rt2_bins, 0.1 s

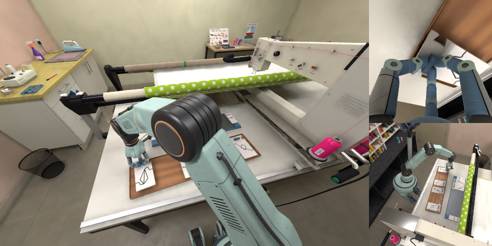R 414 332 43, -12 -2 -99, -98 -13 13, 10, tips 0 -13 143, 10 9 143, -10 9 144. Base. Head -14 44. Camera 54 190 630, 70 -17 -70, -24 -97 0

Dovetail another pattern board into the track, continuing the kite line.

0 133 116 134 127 125 107 226 128 128 128 128 128 128 128 128 128 128 128 128 128 128
